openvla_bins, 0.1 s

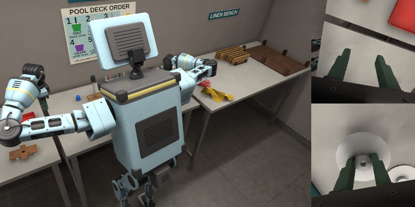R 80 -158 1775, -8 76 65, 89 -25 39, 30. L -587 7 1190, -9 76 64, -63 -54 56, 46. Base. Camera 1086, 9 -76 -64

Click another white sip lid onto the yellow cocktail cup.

115 129 116 128 135 134 42 128 128 128 128 128 128 106 128 128 128
